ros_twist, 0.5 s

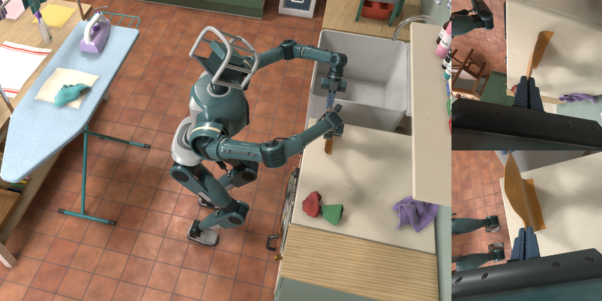R 507 8 991, -1 46 -89, 100 1 0, 2. L 502 173 992, 1 -62 -79, 100 2 0, 2. Base. Camera 371 -1301 2458, -14 60 -79, 97 24 0

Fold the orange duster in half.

right_twist: {linear: {x: -0.017, y: 0.000, z: -0.017}, angular: {x: 0.00, y: 0.00, z: -0.01}}
right_gripper: {position: 0.000}
left_twist: {linear: {x: -0.022, y: 0.001, z: -0.016}, angular: {x: 0.00, y: 0.00, z: 0.00}}
left_gripper: {position: 0.000}
cmd_vel: {linear: {x: 0.000, y: 0.000}, angular: {z: 0.000}}
